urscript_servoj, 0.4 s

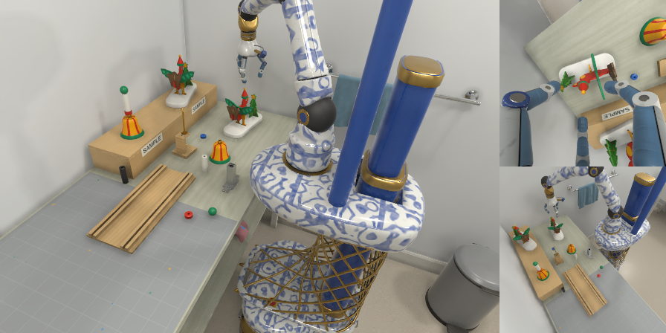R joints 35 25 -10 92 0 61 -74, 402 -346 258, -3 -8 -100, 86 50 -7, 75, tips 0 -46 147, 39 23 147, -39 22 147. Torso joints 531. Base. Camera -36 857 766, 25 -75 -61, -93 -36 6
servoj([0.6143, 0.4336, -0.1796, 1.6119, -0.0060, 1.0652, -1.2981])
rq_move(120)
set_thumb([0.000, -0.046, 0.147])
set_index([0.039, 0.023, 0.147])
set_middle([-0.039, 0.022, 0.147])
set_torso([0.531])
set_base([0.000, 0.000, 0.0000])

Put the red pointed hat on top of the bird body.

servoj([0.6095, 0.3597, -0.1850, 1.6851, -0.0195, 1.0758, -1.2983])
rq_move(110)
set_thumb([0.000, -0.049, 0.147])
set_index([0.042, 0.024, 0.147])
set_middle([-0.042, 0.024, 0.147])
set_base([0.000, 0.000, 0.0001])
